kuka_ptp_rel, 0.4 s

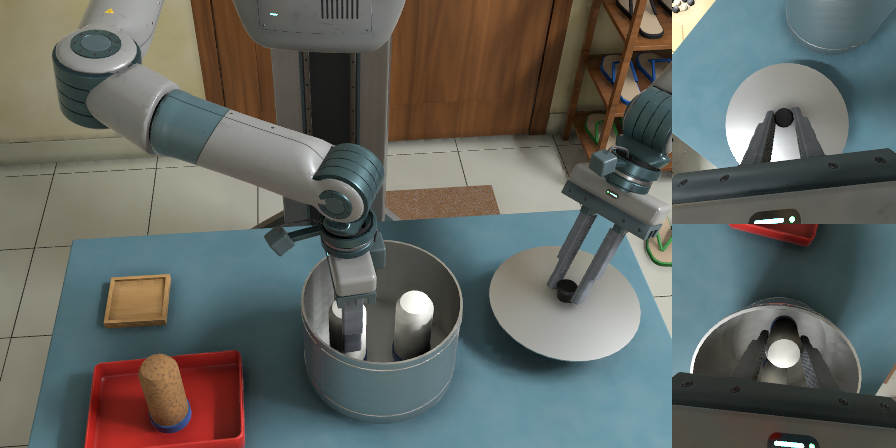R joints 91 1 -97 76 -87 83 149, 623 101 83, 0 0 -100, -96 -27 0, 49. L joints -49 99 30 123 85 -41 -1, 519 404 73, 38 -32 -87, -64 -77 0, 29. Torso joints 666. Base. Camera 1305 169 965, -70 -8 -71, -10 99 -2

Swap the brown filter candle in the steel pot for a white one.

R: PTP_REL {A1 -0.12, A2 0.00, A3 0.18, A4 -0.03, A5 -0.17, A6 0.15, A7 -11.45}
R: GRIP(60.4)
L: GRIP(0.2)
